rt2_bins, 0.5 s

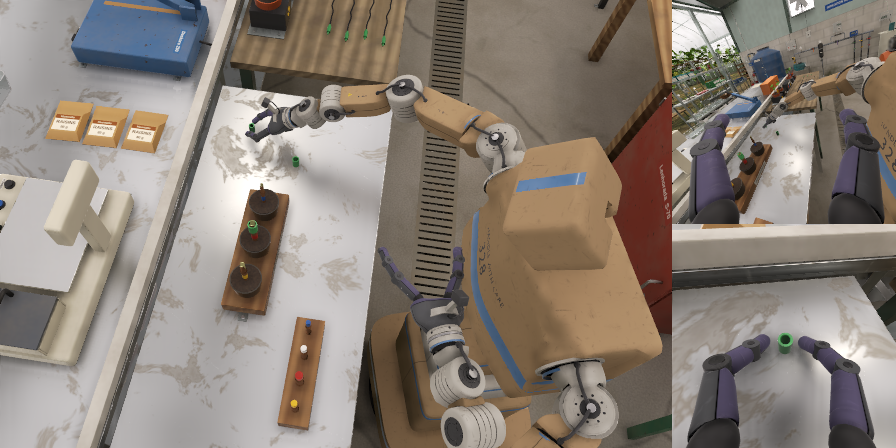R 587 -663 23, 71 -33 -61, -43 -90 -1, 33, tips 0 -25 146, 0 25 147. L 280 -12 462, 4 -100 -7, -97 -2 -25, 126, tips 0 75 146, 0 -74 147. Base. Camera 520 392 1387, -9 -46 -88, -99 12 4

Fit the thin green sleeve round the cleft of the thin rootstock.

0 128 128 127 128 128 128 225 128 134 128 128 123 128 128 128 128 128 128 128 0 128 128 128 128 128 128 128 128 128
